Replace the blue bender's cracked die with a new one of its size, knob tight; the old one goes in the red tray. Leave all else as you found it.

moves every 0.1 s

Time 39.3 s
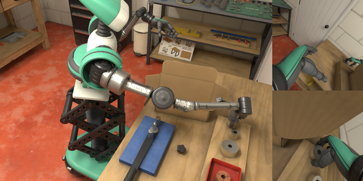C540 R618710450500600500546500589047t515511625i524574626m507574626r490540566l479539560e528664439 L548664582533546417411486456096t515512623i521394624m504394625r487393622l472396602e459707624

Ri500494500m500501500
Rt501510499i499495499m500496499r500500499l500500499
Rt502528495i498488497m499487496r500500497l500500498
Rt503542488i497480494m499480493l501500497
Rt504544485i497477492m499479491r500500497
Rt504545485i497474492m499476491r500500497l501501497
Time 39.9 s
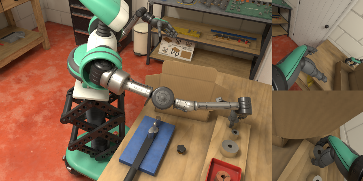C540 R618710450500600500546500589041t515516624i523572625m506573625r490540563l479539557e528664439 L548664582533546417411486456096t515512623i521394624m504394625r487393622l472396602e459707624

Rt504544484r500500497
R500494500r500500497l500500498
R500488500t504545484m501477491r500500497l500500498
R500476501
R500466501t503545484r500501497l500501498
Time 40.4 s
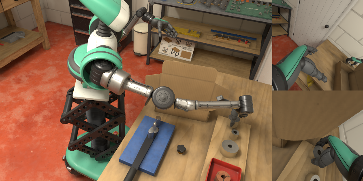C540 R618706450499600500546500589041t515515625i523571626m506572625r491540559l479540554e528663438 L548664582533546417411486456096t515512623i521394624m504394625r487393622l472396602e459707624

R499455499500502499500
R498453496500504500500e498481491
R495459488500509500500i497476492r499501499l500501499e492490482
R493469482500515500500e486501475
R492480478500518500500e483506473
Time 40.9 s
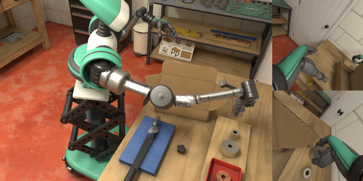C540 R617686446500600500557500582041t514515624i524571626m506572625r490542557l478541552e526658431 L548664582533546417411486456096t515512623i521394624m504394625r487393622l472396602e459707624

R492488478500519500500r500501499l500500499e482508475
R492494478500519500500e481509476
R492497479500519500500e481507478
R492498479500519500500
R492497479500519500500
